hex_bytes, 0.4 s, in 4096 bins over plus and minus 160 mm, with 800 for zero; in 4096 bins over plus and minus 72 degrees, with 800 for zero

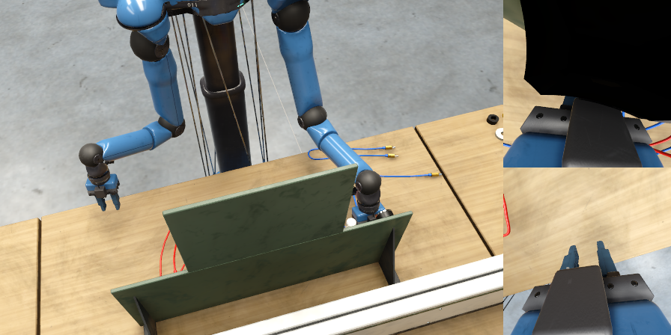R -562 1341 794, 1 97 -26, -100 0 -7, 37. L 309 1396 680, 9 93 -35, -97 0 -25, 26. Base. Camera 1473, -5 82 57, 100 6 0

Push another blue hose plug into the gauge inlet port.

80080080080080080099E66178D4F28167F57CC99E800800800
